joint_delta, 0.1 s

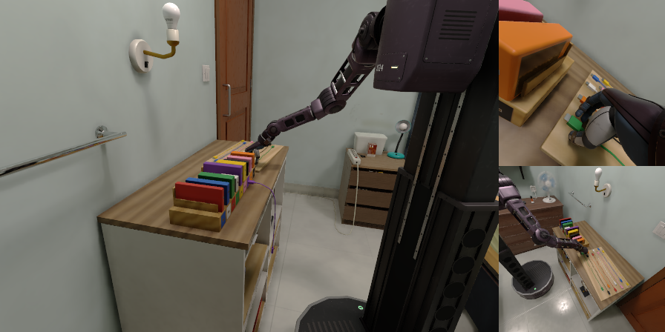R joints -1 47 -8 59 53 -26 7, 398 -500 805, 2 5 -100, 91 -41 0, 24, tips 13 21 105, 20 58 105, 5 57 105, -9 34 55, -18 33 50. Torso joints 820. Base. Camera 494 637 1214, -7 -94 -34, -100 7 3

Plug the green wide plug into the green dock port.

R501499499497501500499499t500503500i500497500m500498500r500500499l500500500 B500500500
